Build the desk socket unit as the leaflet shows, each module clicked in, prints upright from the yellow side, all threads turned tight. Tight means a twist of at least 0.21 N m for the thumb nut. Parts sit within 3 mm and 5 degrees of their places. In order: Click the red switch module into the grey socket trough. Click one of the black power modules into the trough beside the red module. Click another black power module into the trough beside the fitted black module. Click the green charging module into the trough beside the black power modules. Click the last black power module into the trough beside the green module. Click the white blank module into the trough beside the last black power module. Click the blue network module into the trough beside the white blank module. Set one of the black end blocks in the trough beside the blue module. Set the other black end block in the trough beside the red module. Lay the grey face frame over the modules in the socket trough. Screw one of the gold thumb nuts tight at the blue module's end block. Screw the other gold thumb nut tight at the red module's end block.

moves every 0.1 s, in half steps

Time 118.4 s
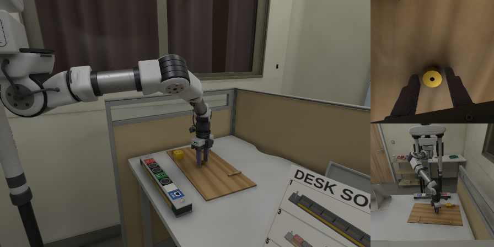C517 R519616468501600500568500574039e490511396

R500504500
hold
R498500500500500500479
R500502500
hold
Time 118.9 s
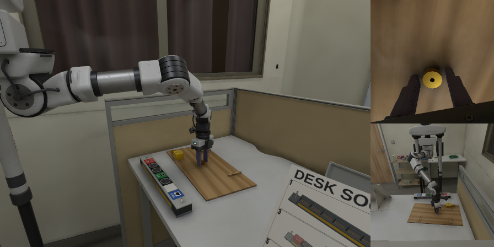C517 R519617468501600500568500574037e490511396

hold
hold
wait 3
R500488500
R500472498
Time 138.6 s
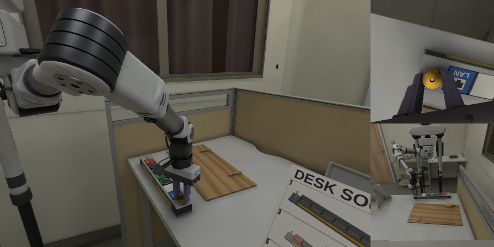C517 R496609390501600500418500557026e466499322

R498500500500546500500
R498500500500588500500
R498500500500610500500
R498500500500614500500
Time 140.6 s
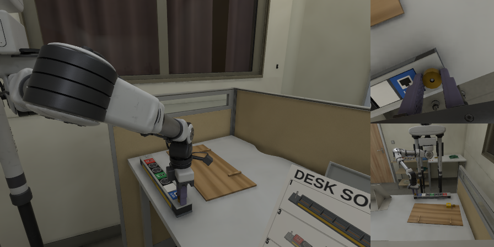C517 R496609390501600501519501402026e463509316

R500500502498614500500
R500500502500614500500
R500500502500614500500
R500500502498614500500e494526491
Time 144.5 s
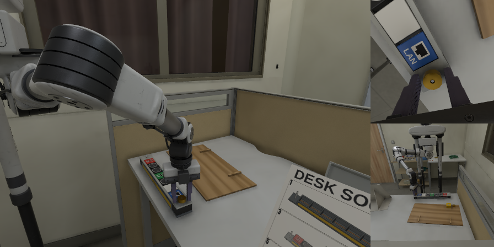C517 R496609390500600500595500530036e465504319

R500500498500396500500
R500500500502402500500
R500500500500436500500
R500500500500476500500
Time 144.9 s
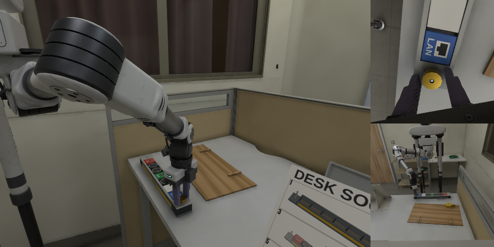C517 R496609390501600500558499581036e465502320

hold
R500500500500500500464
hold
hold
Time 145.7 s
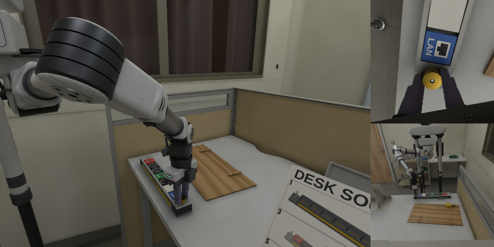C517 R496609390500600500566500575026e465503320

R500500500500600500500
R500500500500604500500
R500500500500604500500
R500500500500604500500
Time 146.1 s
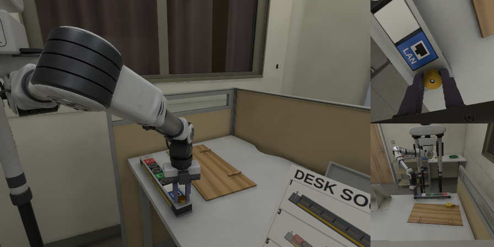C517 R496609390500600501599500511026e464505318

R500500500500604500500
R500500500498604500500
R500500500498604500500
R498500500498602500500
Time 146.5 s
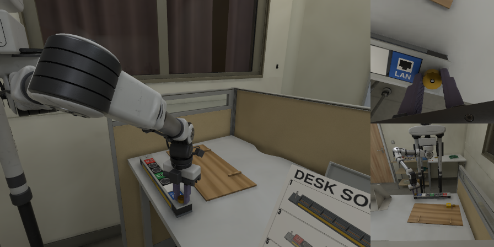C517 R496609390500600501580500440026e464507317

R498500500500602500500
R498500500500604500500e495518493
R498500502498604500500
R498500502498604500500
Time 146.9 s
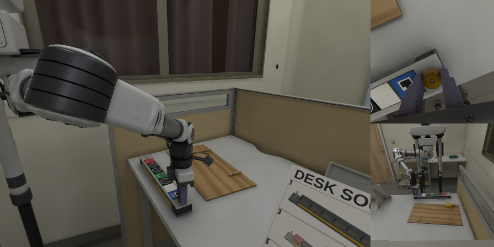C517 R496609390500600501517500401026e463510316

R498500502500604500500
R498500502500598500500
R498500502500564500500
hold
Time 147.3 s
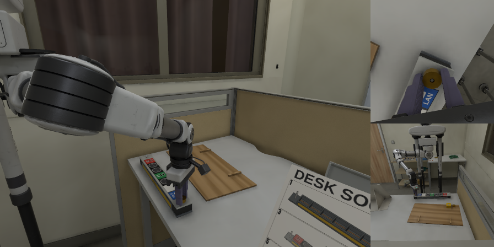C517 R496609390500600500456500410027e462512315

hold
hold
R500500502500502500512
hold
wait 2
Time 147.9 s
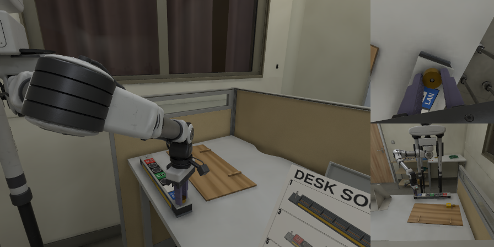C517 R496609390500600500454500411030e462512315

hold
hold
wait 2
R500492500
R500486502
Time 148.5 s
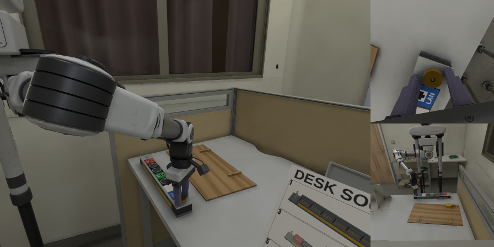C517 R496609390500600500454500411038e462512315

R500484508500496500500
R497486519500490500497
R497492537500478500500
R496496556500470500500
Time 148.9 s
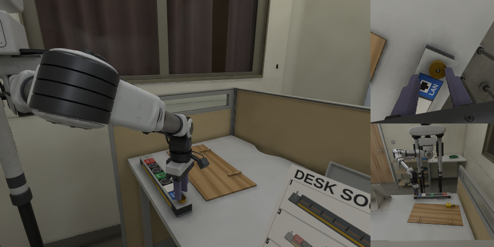C517 R495606394500600500461501408038e464510317

R493500569500464500500
R491500573500462500500
R492500575500460500500
R492500575500460500500
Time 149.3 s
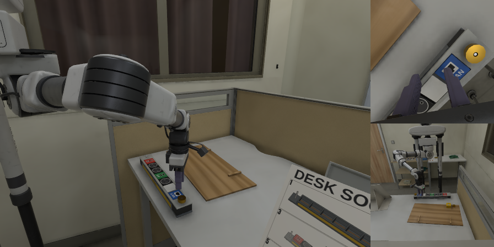C517 R494606407500600500484500401035e474512328

R492500575500460500500
R492500575500462500500
R492500575500462500500e534518561
R494500574500460500500e532518563
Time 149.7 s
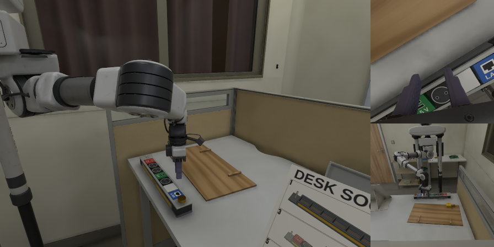C517 R492606425500600500516500401035e482514342

R492500575502460500500e528510564
R492500575502460500500e526508570
R492502575500460500500
R494498576500462500500
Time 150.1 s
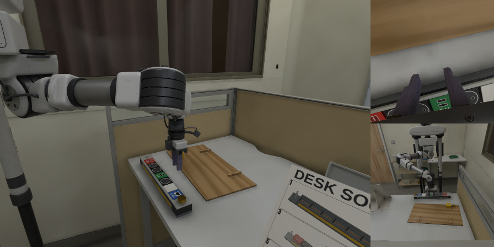C517 R490606441500600500544500410035e488517356

R494500574500462500500
R492502575500460500500
R492500575500460500500
R492500575500460500500
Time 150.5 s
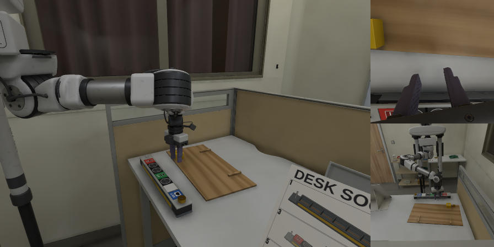C517 R488606457500600500568499427035e491518372

R492500575502460500500
R492500575502462500500
R492500575500462500500
R492500575500460500500
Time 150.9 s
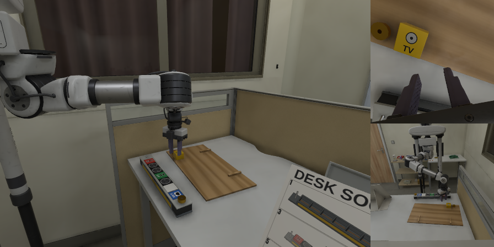C517 R487606473500600500586500449035e491520387

R492500577500460500500
R494500574500462500500
R493500571500464502500
R494502562502466502500
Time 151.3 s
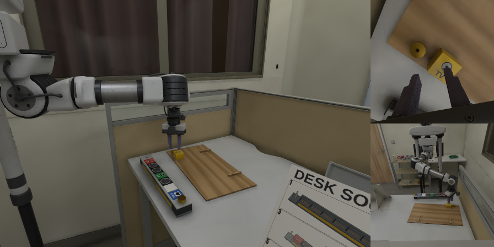C517 R485606489500600499597500475035e489523402

R494506546502476500500
R497512529500486498500
R499516515500492500500
R501518504
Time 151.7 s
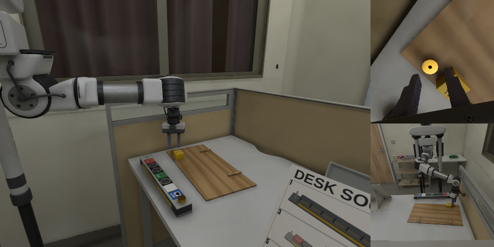C517 R484608496500600499599500488035e487525409

hold
hold
R500500500
hold
R500502500500500500503
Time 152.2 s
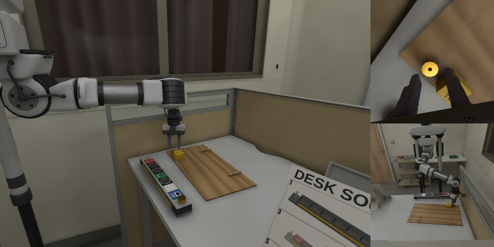C517 R484610496500600500599500489035e487526409

R498512502500496500500
R497522505500490498500
R497528505500486498500
R499528504500488500500
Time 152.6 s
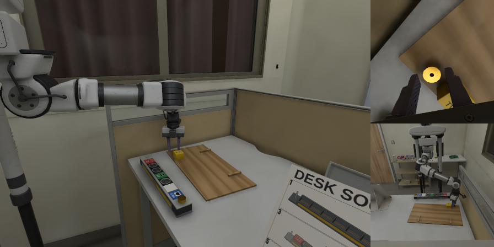C517 R484613497501600500600499495038e486528411

R501522504500492500500
R500514502
hold
hold
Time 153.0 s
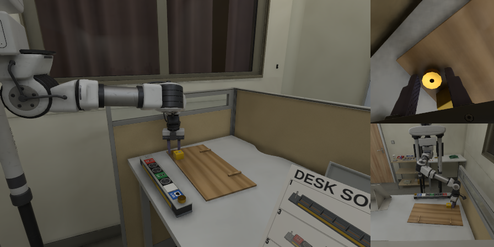C517 R484617497501600500600499498038e486529412

R500500500502500500479
hold
hold
R498500500
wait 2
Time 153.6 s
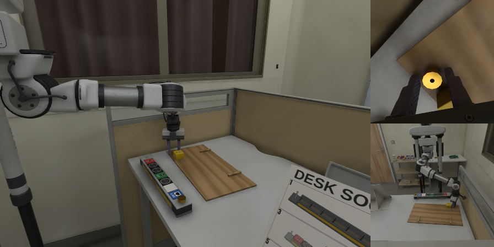C517 R484617497501600500600499498038e486529411

hold
hold
hold
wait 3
R500488500
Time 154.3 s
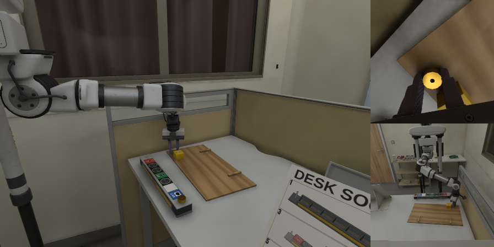C517 R484617497501600500600499498026e486529411

R500472500
R495450495500494500500
R490438488498488500500
R480438479500480500500
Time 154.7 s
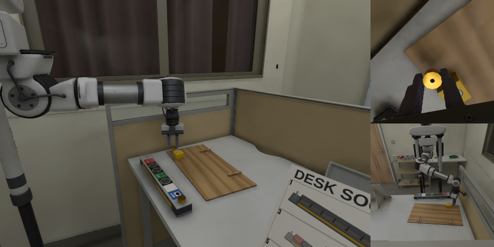C517 R482608496501600500600499503026e487524409

R470448469500472502500
R462468462500464502500
R458486459498462500500
R456498460498460500500
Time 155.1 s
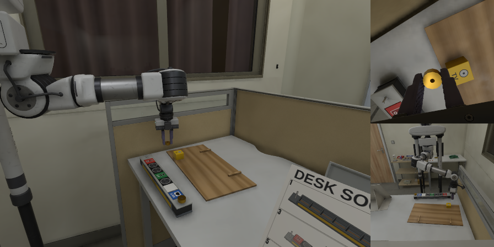C517 R475600489501600501596499526026e489518402

R456500460500460502500
R455500458500460502500
R457500457500462500500
R457500457500460500500
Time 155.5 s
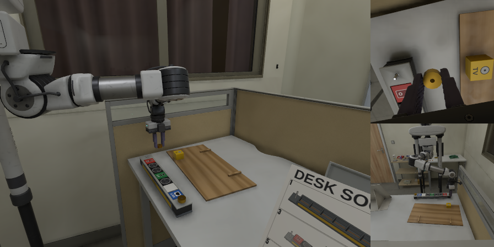C517 R466600480501600501585499553026e490517396

R457500457500460502500
R458498461498464502500
R463498466498468500500
R473500475500476500500
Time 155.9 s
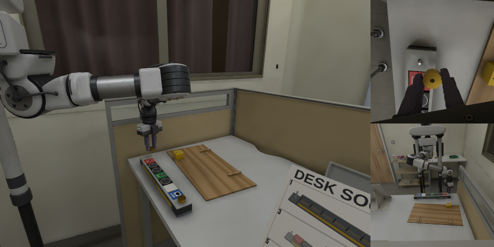C517 R457600472500600501568499574026e491515392

R483500483500484502500
hold
R498500498500498500500
hold
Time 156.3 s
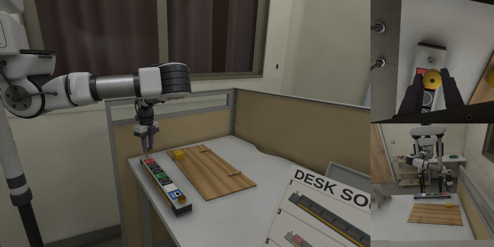C517 R455600469500600501562499578026e491515390

hold
R491508508
R484514513
R484516513
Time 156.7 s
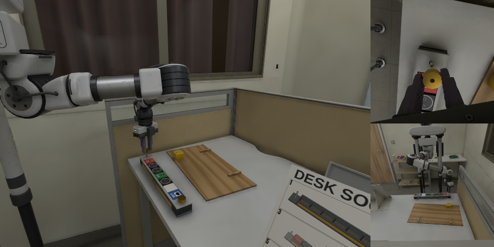C517 R453602471500600501562499578026e490516393

R491514508
R496512503
R498508500
R498508500
